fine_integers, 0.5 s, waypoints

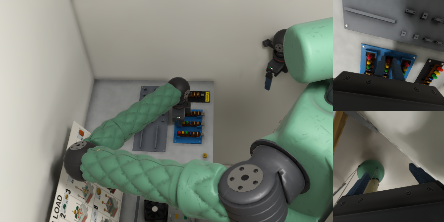R 424 -465 978, 1 1 -100, 1 -100 -1, 110. L 623 -98 887, 0 0 -100, 63 -78 0, 19. Base. Camera -105 630 2359, 44 -40 -80, -73 -68 -6
42447,-46478,97802,-31330,-162,-133,11000,62257,-9801,88710,-29611,-10429,-58,1891,0,0,0

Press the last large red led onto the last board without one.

42438,-46486,97803,-31318,-163,-131,11000,62265,-9795,89315,-29604,-10421,-49,1891,-2,3,2
